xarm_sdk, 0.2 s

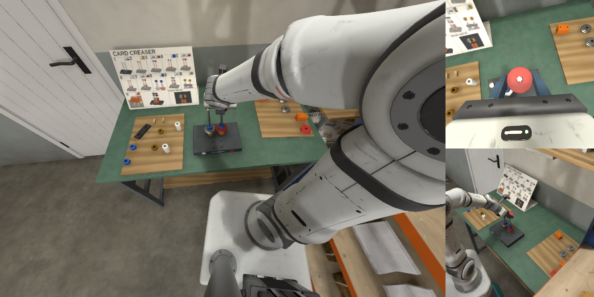R 464 205 219, 64 3 -77, 6 -100 0, 53. Base. Camera -8 156 646, 53 5 -85, 9 -100 0
arm.set_servo_cartesian([464.3, 204.6, 219.1, 179.8, -39.8, 3.4])
arm.set_gripper_position(409)
base.move(0.0, 0.0, 0.0)

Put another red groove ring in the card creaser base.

arm.set_servo_cartesian([464.4, 204.6, 179.9, 179.8, -39.8, 3.4])
arm.set_gripper_position(333)
base.move(-0.1, 0.0, 0.0)
